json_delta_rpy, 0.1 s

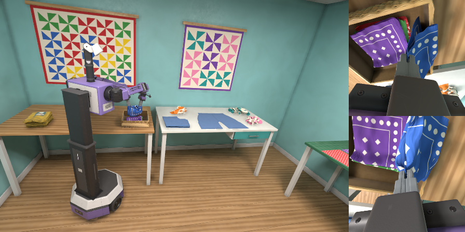R 615 -120 177, -14 21 -97, 56 82 10, 3. L 546 -14 178, 14 -22 -97, 98 18 10, 4. Base. Camera -998 -1148 881, 86 31 -39, 38 -92 9

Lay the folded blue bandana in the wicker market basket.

{"right": {"position": {"x": -7.0, "y": -4.7, "z": -4.7}, "rotation": {"roll": -0.3, "pitch": -0.4, "yaw": 1.3}, "grip": 0.00}, "left": {"position": {"x": -7.1, "y": -4.8, "z": -4.5}, "rotation": {"roll": 0.5, "pitch": 0.2, "yaw": -1.3}, "grip": 0.06}}
